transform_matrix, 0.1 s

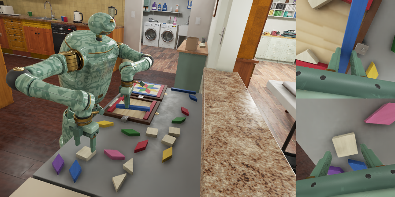R 492 -510 53, -1 0 -100, 100 2 -1, 69. L 469 -138 78, 4 1 -100, 29 -96 0, 23. Base. Camera 962 -982 592, -36 83 -43, 90 43 8
right matrix: -0.025 1.000 -0.006 0.492 1.000 0.025 0.001 -0.510 0.001 -0.006 -1.000 0.053; gripper: 0.069
left matrix: 0.955 0.294 0.042 0.469 0.294 -0.956 0.012 -0.138 0.043 0.001 -0.999 0.078; gripper: 0.023
base: 0.000 0.000 0.000

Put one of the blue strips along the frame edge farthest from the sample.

left matrix: 0.980 0.195 0.045 0.450 0.195 -0.981 0.005 -0.149 0.045 0.004 -0.999 0.066; gripper: 0.000
